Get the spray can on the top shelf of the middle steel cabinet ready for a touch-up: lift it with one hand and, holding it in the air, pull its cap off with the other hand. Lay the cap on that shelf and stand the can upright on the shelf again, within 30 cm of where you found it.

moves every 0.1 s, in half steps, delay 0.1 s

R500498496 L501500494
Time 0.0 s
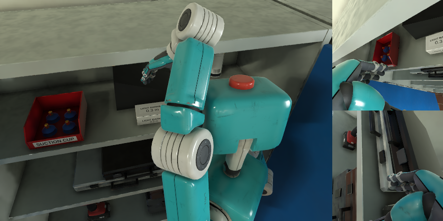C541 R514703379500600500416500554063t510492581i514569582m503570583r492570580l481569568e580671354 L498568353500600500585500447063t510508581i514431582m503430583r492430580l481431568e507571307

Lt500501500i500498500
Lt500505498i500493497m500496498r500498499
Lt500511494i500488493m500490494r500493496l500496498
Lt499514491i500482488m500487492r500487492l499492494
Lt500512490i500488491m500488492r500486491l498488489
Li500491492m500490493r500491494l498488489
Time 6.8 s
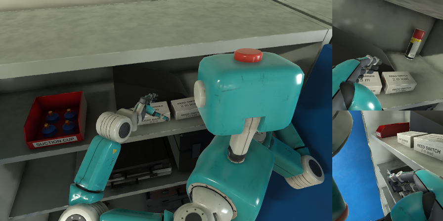C541 R556635370456548424412494547063t510492581i514570582m503570583r492570580l481569568e598639341 L497596365588537529531500405063t510520574i514418575m503418575r492417572l481421559e459614295

Rt499486491i500515489m500513491r500513492l499508494
Rt500489492i500511492m500513491r500513491l498513489
Rt500494494i500506495m500509493l499509491
Rr500506495
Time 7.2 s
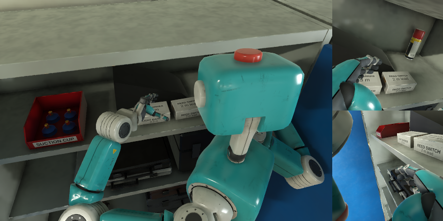C541 R556635370456548424412494547063t510477572i514586571m503585573r492584572l480578560e598639341 L497596365588537529531500405063t510520574i514418575m503418575r492417572l481421559e459614295

Rl500503497
E500501
Rl499502497 E506514
Rl499502497 E517541
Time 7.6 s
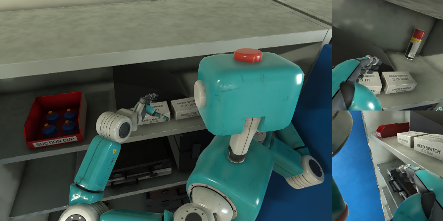C541 R556635370456548424412494547063t510475570i514588570m502588571r492588569l480582556e598639341 L497596365588537529531500405063t510520574i514418575m503418575r492417572l481421559e459614295

E529570
E535586
E532580
E522553
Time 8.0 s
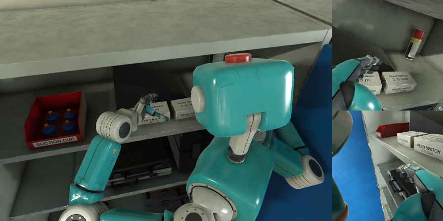C541 R556635370456548424412494547063t510475570i514588570m502588571r492588569l480582556e598639341 L497596365588537529531500405063t510520574i514418575m503418575r492417572l481421559e459614295

hold
hold
hold
hold
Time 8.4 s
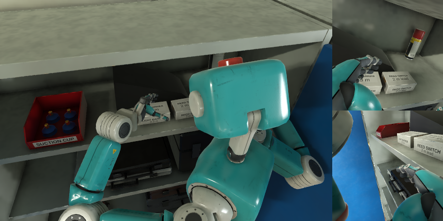C541 R556635370456548424412494547063t510475570i514588570m502588571r492588569l479582555e598639341 L497596365588537529531500405063t510520574i514418575m503418575r492417572l481421559e459614295

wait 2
R496494507504504507500t500502502i500494504m500495504r500495504l501497504
R490486520508508515500t500504504
R484480533512512522500m500495504
R484476541515518525500i500499501m500499500
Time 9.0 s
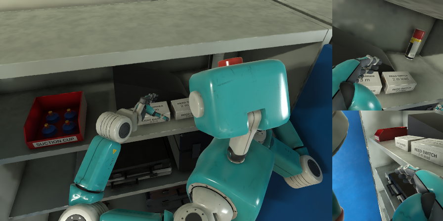C541 R555634372452548427414488549063t510477571i514583573m503585574r492585571l480580558e598640342 L497596365588537529531500405063t510520574i514418575m503418575r492417572l481421559e459614295

R485474544517522526500t500511506i500494503m500497501
R489476545516526523500t500501501i500501500m500499500
R493480544515530519500t500508504i500494503m500496502
R498484541513534514500t500495497i500502499m500501500
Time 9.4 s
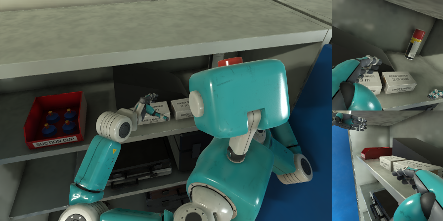C541 R551629382433545441426468559063t510484577i514579576m503582575r492583572l480579559e596644347 L497596365588537529531500405063t510520574i514418575m503418575r492417572l481421559e459614295

R502490542508536509500t500496498m500501500
R504496543505538506500t500495497
R507494546501538502500i500502499
R511490549500538500500
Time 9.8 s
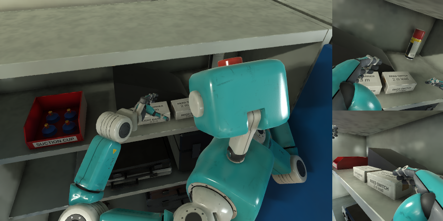C541 R550627393418543463445459573063t510481575i514581575m503582575r492583572l480579559e594647348 L497596365588537529531500405063t510520574i514418575m503418575r492417572l481421559e459614295

R511484553500538500500
R509480555501540502500
R506480556501538504500
R504482556502538507500
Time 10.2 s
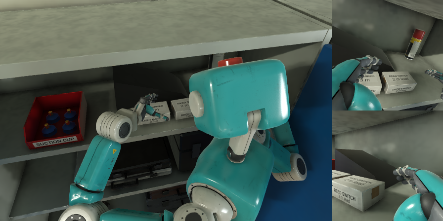C541 R552624405410542487468459585063t510480574i514582575m503582575r492583572l480579559e595646350 L497596365588537529531500405063t510520574i514418575m503418575r492417572l481421559e459614295

R503486553503538509500
R502492549503538511500
R503496545503536511500
R504498543500536513500
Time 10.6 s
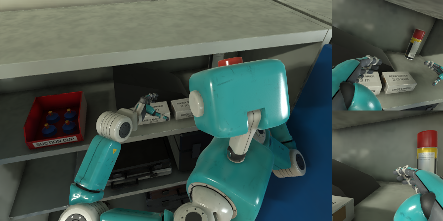C541 R552621418408537512495456590063t510480574i514582575m503582575r492583572l480579559e595646353 L497596365588537529531500405063t510520574i514418575m503418575r492417572l481421559e459614295

R505496541498538514500
R508488542496536513500
R515470548494534513500
R520452558490532514500
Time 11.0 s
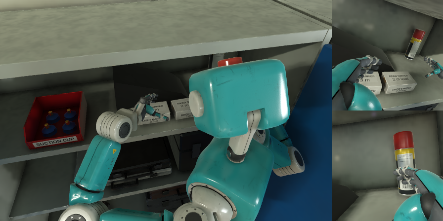C541 R553620428411529536522458588063t510480574i514582575m503582575r492583572l480579559e595645356 L497596365588537529531500405063t510520574i514418575m503418575r492417572l481421559e459614295

R526438566485528514500
R530432574482522511500
R533432581477516508500
R533438585474510503500
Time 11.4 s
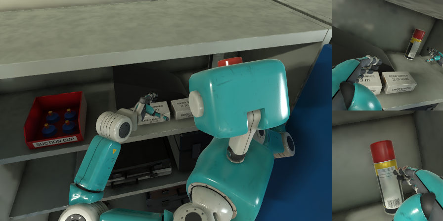C541 R558609443417525550542470586063t510480574i514582575m503582575r492583572l480579559e594642372 L497596365588537529531500405063t510520574i514418575m503418575r492417572l481421559e459614295

R531450584471508498500
R528470581467506492500
R525508570465504490500
R525544555469502491500
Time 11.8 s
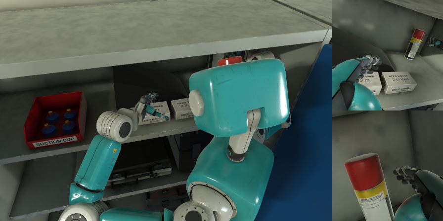C541 R565599461420536548547487587063t510480574i514582575m503582575r492583572l480579559e592625389 L497596365588537529531500405063t510520574i514418575m503418575r492417572l481421559e459614295

R524560530479502494500
R521556506488502497500
R514534494e507506492
hold
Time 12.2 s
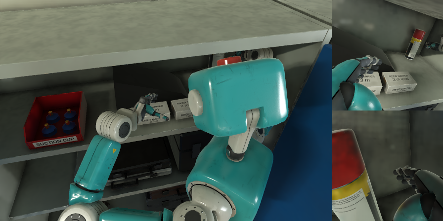C541 R569610470423548542548500588063t510480574i514582575m503582575r492583572l480579559e590622392 L497596365588537529531500405063t510520574i514418575m503418575r492417572l481421559e459614295

R502500494
hold
hold
hold
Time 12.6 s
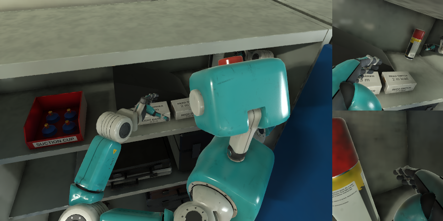C541 R570611469423548542548500588063t510480574i514582575m503582575r492583572l480579559e591622391 L497596365588537529531500405063t510520574i514418575m503418575r492417572l481421559e459614295

hold
R500496492
hold
hold
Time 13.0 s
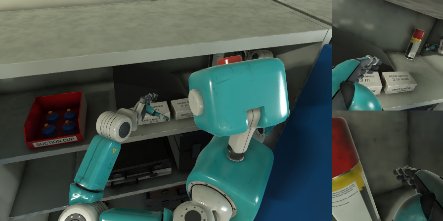C541 R570611470423548542548500588063t510480574i514582575m503582575r492583572l480579559e591622391 L497596365588537529531500405063t510520574i514418575m503418575r492417572l481421559e459614295

hold
hold
R479498508t500502502i500494504m500495503r500495504l501496504
R456498520t500504503
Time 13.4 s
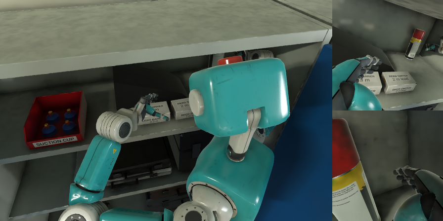C541 R569611469423548542548500588063t510480574i514582575m503582575r492583573l480579559e591622391 L497596365588537529531500405063t510520574i514418575m503418575r492417572l481421559e459614295

R446498526i500494504m500495503r500494504l501496504
R449498525501502498500t500503502m500497503r500496502l500497502
R459498519t500503502m500498502
R469498512500500500500
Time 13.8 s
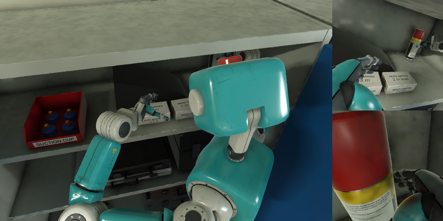C541 R559611476424548543549499587063t510484577i514575579m503576579r492576577l481574564e587618396 L497596365588537529531500405063t510520574i514418575m503418575r492417572l481421559e459614295

R484498504t500502501i500498501m500498500
Rt500499499i500500499m500499500
Rt500501500m500501500
Rt500504502i500499500m500496503r500495503l500496504
